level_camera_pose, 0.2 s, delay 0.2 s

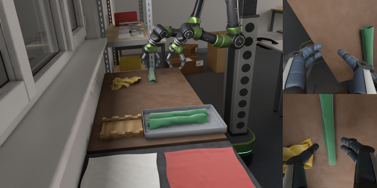R 34 488 1651, 0 100 1, 100 0 1, 57, tips 0 -38 146, 12 36 147, -12 36 147. L 186 468 1512, -1 100 -1, -90 0 44, 40, tips 0 29 145, 12 -28 146, -12 -28 147. Base. Camera 1370, -3 39 92, 100 7 0
R509622663500600501600500501057t500500500i500500500m500500500 L547617628499600499410500544040t500500500i500500500m500500500 B500500500

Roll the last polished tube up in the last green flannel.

R501622659500600500600500501058 Lt500500499
